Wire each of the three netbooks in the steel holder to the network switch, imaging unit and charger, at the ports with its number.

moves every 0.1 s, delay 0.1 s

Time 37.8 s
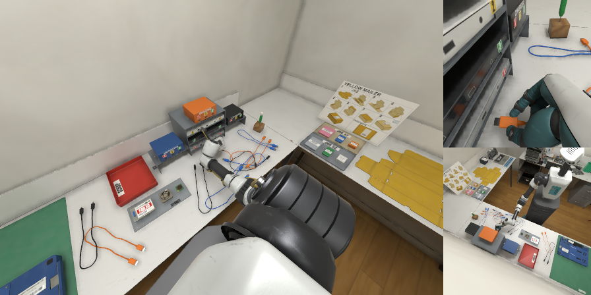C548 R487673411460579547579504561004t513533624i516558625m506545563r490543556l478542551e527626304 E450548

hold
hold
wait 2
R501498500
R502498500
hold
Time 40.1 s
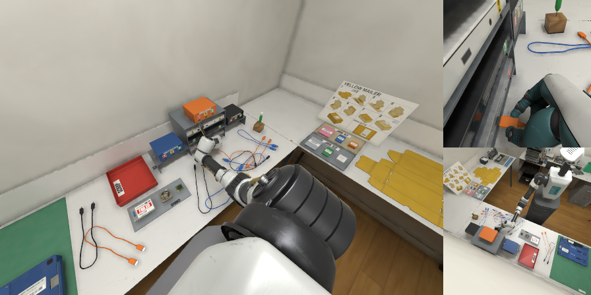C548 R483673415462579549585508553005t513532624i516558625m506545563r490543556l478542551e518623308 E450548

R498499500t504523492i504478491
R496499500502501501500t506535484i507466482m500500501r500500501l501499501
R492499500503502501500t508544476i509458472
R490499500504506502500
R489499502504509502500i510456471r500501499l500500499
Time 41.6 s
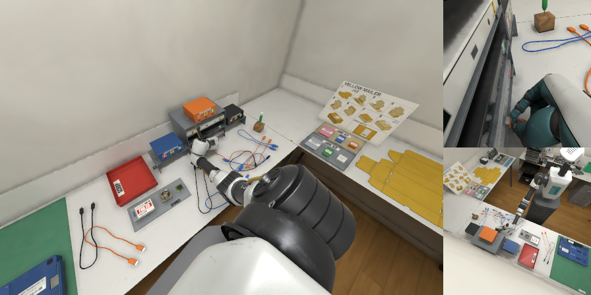C548 R480673416467573559591507542000t512546620i517552624m507545563r490543556l478541551e512623307 E450548

R515486482t504478504i498518502m500499506r500498508l501498507
R516482481t503481504
R516482481m500500502r500500502
R515482481r500500501l500500502
R513483482m500500502r500500501
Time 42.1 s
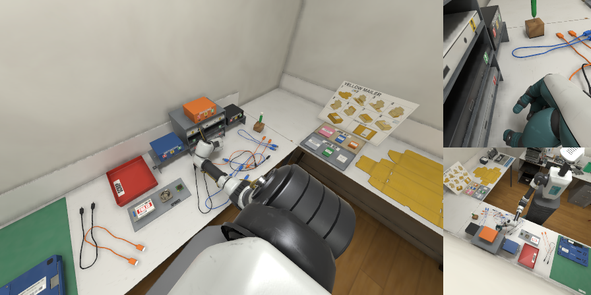C548 R487667408467573559591507542016t515525624i515568625m507544571r490540565l479539558e523627302 E450548

R508489488m500500502
R503495495
hold
hold
hold
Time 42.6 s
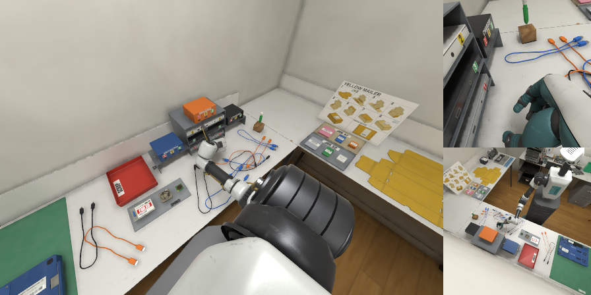C548 R491663404467573559591507542017t515524625i515569625m507543573r490540566l479539559e529628299 E450548

hold
R499498500
hold
R499499499
hold
hold
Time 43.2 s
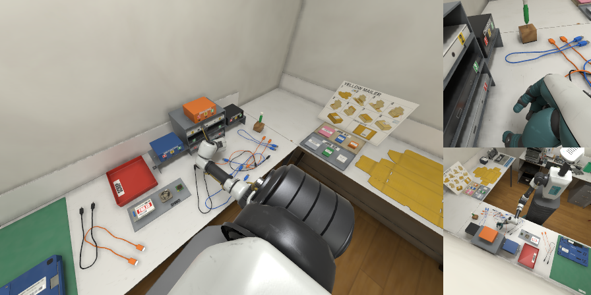C548 R490663404467573559591507542017t515524625i515569625m507543574r490540566l479539559e529628299 E450548

R500499499498498499500t500502500
R499501499496495498500t501509498i501493498r500500499l500500499
R498501498494489496500t500502500i500497500r500500501l501500500
R497501497493485495500t501510497i501491498m500500499r500500499l500500499
R497500496493482495500t500498501i500502501m500500501r500500501l500500501
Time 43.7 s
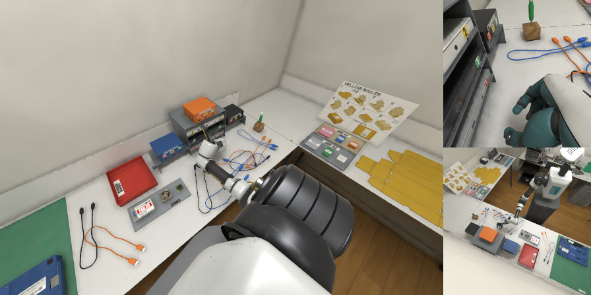C548 R490664403465577553588507548010t515529624i516565624m507543574r490540566l479539559e530628299 E450548

R496499495493482496500t500497501
R494498495494482496500i499504501
R494497494495482496500
R494497494495481495500
R494497493494481495500r500500499
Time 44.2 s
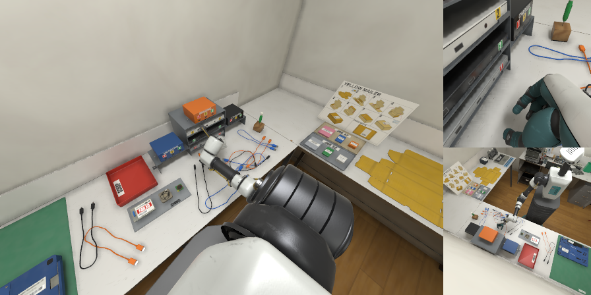C548 R487665400458585532569507572013t515527625i515567625m507543574r490540567l478539560e537626301 E450548

R495498493494482495500
R496498492494482495500
R496497492494482495500
R495497492494482495500
R496498492494482496500
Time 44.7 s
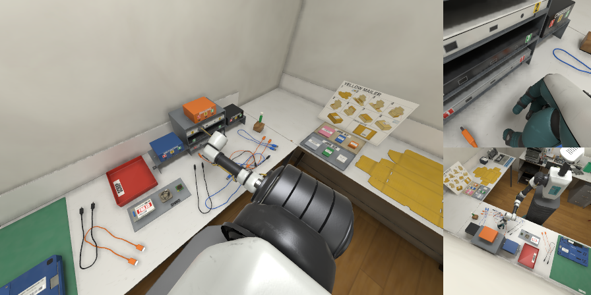C548 R485665396459591508543511590013t515527625i515567625m507543574r490540566l478539560e543623304 E450548

R496498491494481496500
R497498491494481496500
R497497491494482496500
R497497491494482496500
R497497490495481496500
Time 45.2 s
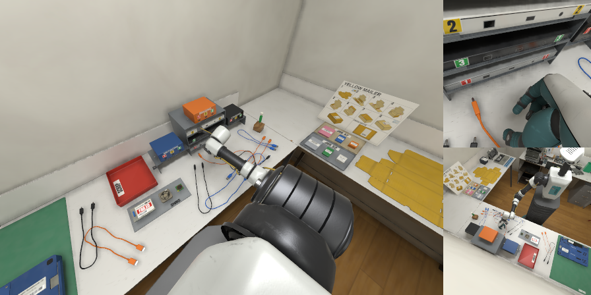C548 R484664391468594484510520598013t515527625i515567625m507543574r490540566l478539560e546619310 E450548

R498497490495481497500
R498497489495481497500
R499497489495481497500
R499497489496481497500
R500497490496481497500
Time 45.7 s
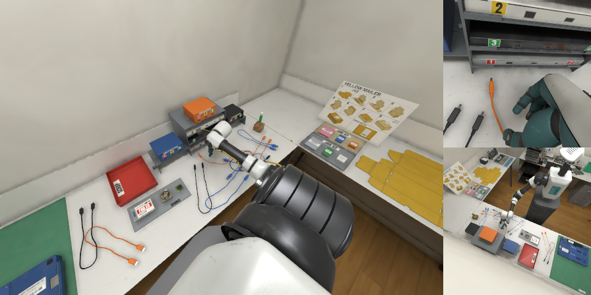C548 R483664385480593469482528594013t515527625i515567625m507543574r490540566l478539560e547616313 E450548

R500498489496481497500
R501498489496481497500
R502497489496481498500
R502496488495481498500
R503497488495481497500
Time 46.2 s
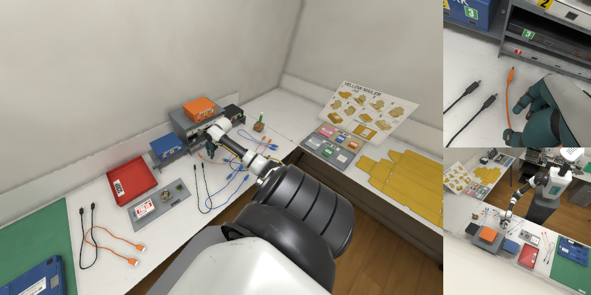C548 R484663380497591459453535581013t515527625i515567625m507543574r490540566l478539560e547614316 E450548

R503497488495481497500
R503496488495481498500
R503495487495481499500
R503494488496482499500
R502494491497484500500
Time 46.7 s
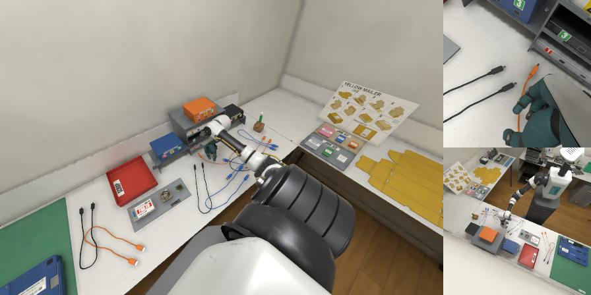C548 R487662374516587453431544557013t515527625i515567625m507543574r490540566l478539560e544613319 E450548

R501494493497487501500
hold
R500497498500498501500
hold
hold
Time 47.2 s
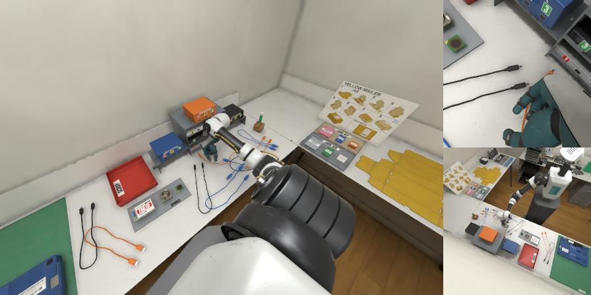C548 R488660371524585454421545542013t515527625i515567625m507543574r490540566l478539560e543612320 E450548

hold
hold
B500497496
B500490484
B500479466
B499469449
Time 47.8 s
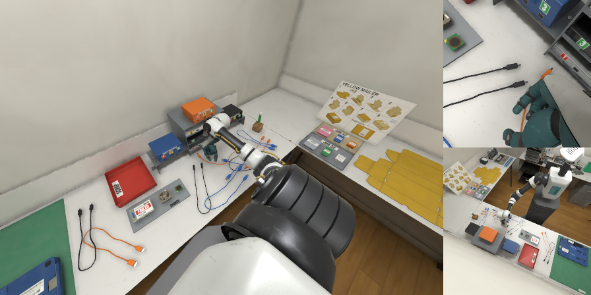C548 R488660372524586454421544542013t515527625i515567625m507543574r490540566l478539560e544612321 E450548

B499461438
B499457432
B499456431
B498461437
B498467446
